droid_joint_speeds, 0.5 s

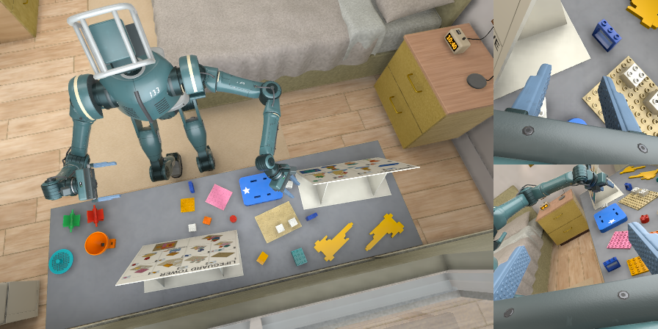R joints 31 30 1 110 -66 85 -23, 415 -139 301, 1 99 -11, 95 -4 -30, 110. L joints 68 70 -75 92 -142 73 81, 547 536 107, 45 54 -71, 77 -63 1, 53. Torso joints 294. Base. Camera 827 287 1256, -36 6 -93, 21 98 -2

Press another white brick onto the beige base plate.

[0.00, 0.00, 0.00, 0.00, 0.00, 0.00, 0.00, 0.00, -0.20, 0.03, -0.05, 0.20, -0.20, 0.31, 0.62, 0.51, 0.000, 0.000, 0.000, 0.000]
